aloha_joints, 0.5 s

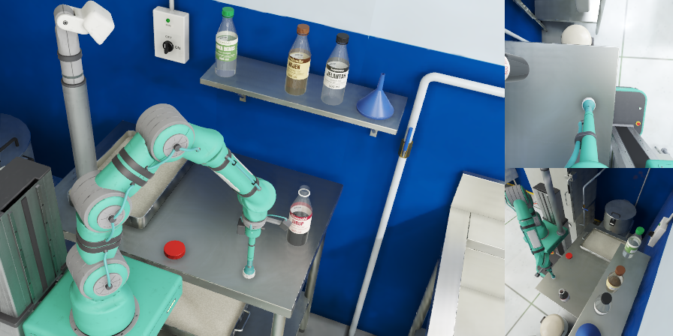R joints -54 8 31 105 -11 42 -150, 321 355 15, 0 0 -100, 22 -98 0, 40. Torso joints 582. Camera 664 -753 1365, -24 73 -64, 93 36 6
[-0.935, 0.142, 0.541, 1.835, -0.186, 0.725, -2.614, 1.00, 0.582]

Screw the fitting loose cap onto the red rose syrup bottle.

[-0.937, 0.149, 0.542, 1.830, -0.187, 0.724, -2.611, 1.00, 0.582]
